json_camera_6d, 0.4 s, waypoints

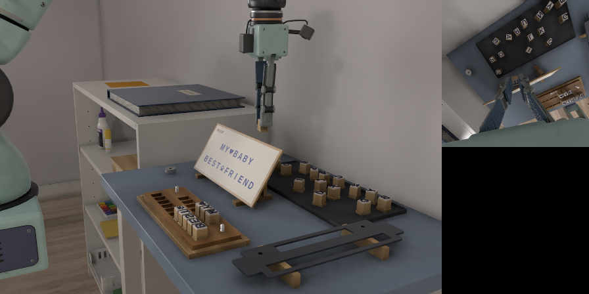R 89 -66 926, 0 96 27, 23 26 -94, 17. Base. Camera 333, 0 -96 -26
{"arm": {"position": [0.089, -0.066, 0.926], "rotation": [0.972, -0.066, 0.225, 0.234, 0.263, -0.936], "gripper": 0.017}, "base": [0.000, 0.000, 0.000]}

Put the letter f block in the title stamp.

{"arm": {"position": [0.028, -0.050, 0.857], "rotation": [0.660, -0.197, 0.725, 0.751, 0.182, -0.635], "gripper": 0.009}, "base": [0.000, 0.000, 0.000]}
